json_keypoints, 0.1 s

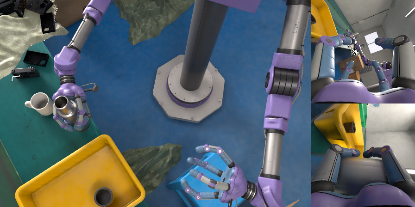R 709 -346 166, 85 50 -14, 46 -60 66, 18, tips 0 -25 172, 17 -4 169, -5 13 169, -16 2 171. L 714 129 303, -4 -99 12, 43 9 90, 100, tips 0 59 179, 60 0 179, 0 -60 179, -59 0 179. Camera 879 55 1289, -32 -11 -94, -34 94 0
{"right": {"points": [606.5, -406.9, 182.9, 700.1, -334.9, 154.0, 717.7, -357.9, 179.0], "thumb": [0.0, -25.0, 172.3], "index": [16.9, -3.8, 169.2], "middle": [-5.0, 12.9, 168.6], "ring": [-16.2, 2.4, 170.6]}, "left": {"points": [719.0, 248.3, 288.1, 740.5, 135.0, 356.7, 688.3, 123.7, 249.0], "thumb": [0.0, 59.3, 178.5], "index": [60.0, -0.1, 178.9], "middle": [0.2, -60.5, 179.1], "ring": [-59.5, -0.2, 178.9]}}

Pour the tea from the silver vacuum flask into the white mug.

{"right": {"points": [584.0, -419.4, 208.1, 685.1, -355.2, 194.6, 694.7, -371.6, 208.0], "thumb": [-1.0, -6.2, 161.7], "index": [4.7, 6.4, 163.4], "middle": [1.0, -3.1, 161.0], "ring": [9.7, -9.3, 153.6]}, "left": {"points": [718.7, 248.0, 288.2, 740.1, 134.6, 356.6, 688.1, 123.4, 249.2], "thumb": [0.0, 59.2, 178.6], "index": [61.0, -0.1, 178.8], "middle": [0.2, -60.2, 179.0], "ring": [-60.1, -0.2, 178.8]}}
